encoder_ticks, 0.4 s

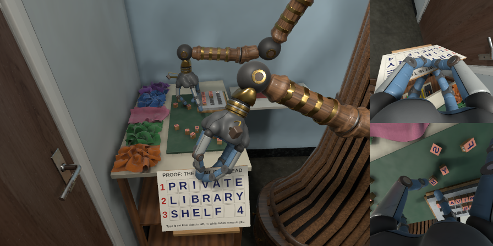R joints 33 21 -32 79 11 -96 150, 670 -340 850, 0 0 -100, -87 -49 0, 28, tips 0 -24 179, 146 0 157, 0 24 179, -143 0 160. L joints -49 -11 49 125 -19 -88 -141, 587 402 1028, 48 43 -76, 58 49 65, 4, tips 0 12 175, 11 0 175, 0 -12 176, -11 -1 176. Torso joints 557. Base. Camera 575 835 1484, 9 -83 -55, -100 -6 -8
2421,2282,1680,2946,2171,952,3755,28,0,-24,179,146,0,157,0,24,179,-143,0,160,1490,1921,2604,3474,1833,1050,445,4,0,12,175,11,0,175,0,-12,176,-11,-1,176,557,0,0,2048

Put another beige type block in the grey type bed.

2421,2284,1681,2940,2172,957,3750,28,0,-24,179,146,0,158,0,24,179,-147,0,157,1490,1921,2604,3474,1831,1049,445,0,-5,-9,160,-24,-19,144,17,26,142,23,15,147,557,0,0,2048
